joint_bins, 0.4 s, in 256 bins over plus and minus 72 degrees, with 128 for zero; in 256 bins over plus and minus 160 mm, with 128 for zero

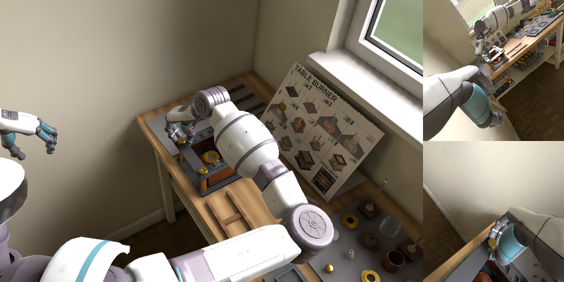R joints 89 56 -59 105 89 -66 -20, 717 -210 137, 1 0 -100, 48 88 0, 27, tips 21 34 153, 34 82 155, 9 81 154. L joints 121 75 -83 137 97 -60 4, 500 177 255, 1 0 -100, -50 86 -1, 58, tips 21 -19 153, 30 -97 154, 6 -97 155. Torso joints 452. Base. Camera -123 -447 1100, 66 10 -75, 15 -99 0

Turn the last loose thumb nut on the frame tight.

133 112 129 103 155 90 55 59 128 128 128 128 126 127 128 128 128 128 128 128 128 128 128 128 124 128 128 128 128 128 128 128 128 128 128 128 128 128
